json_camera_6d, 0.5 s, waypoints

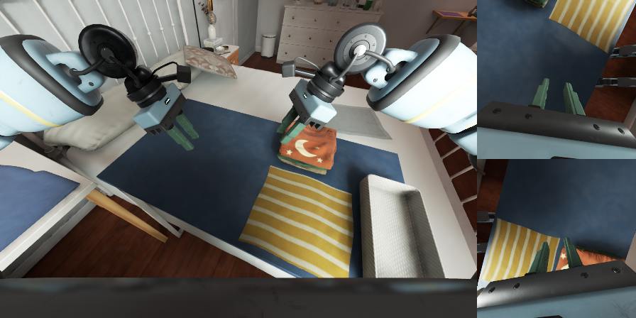R 119 -66 418, -41 59 70, -8 -79 61, 30. L -121 -48 403, 41 61 68, -16 78 -60, 30. Base. Head 0 52. Camera 1231, 0 -62 -78
{"right": {"position": [0.119, -0.066, 0.418], "rotation": [-0.910, -0.191, -0.368, -0.082, -0.786, 0.613], "gripper": 0.030}, "left": {"position": [-0.121, -0.048, 0.403], "rotation": [0.898, -0.137, -0.418, -0.161, 0.782, -0.602], "gripper": 0.030}, "base": [0.000, 0.000, 0.000], "head": [0.000, 0.899]}

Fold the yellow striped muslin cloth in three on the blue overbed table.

{"right": {"position": [0.113, -0.060, 0.417], "rotation": [-0.892, 0.084, -0.445, -0.352, -0.745, 0.567], "gripper": 0.030}, "left": {"position": [-0.127, -0.006, 0.378], "rotation": [0.732, 0.313, -0.605, -0.640, 0.621, -0.454], "gripper": 0.030}, "base": [0.000, 0.000, 0.000], "head": [0.000, 0.899]}
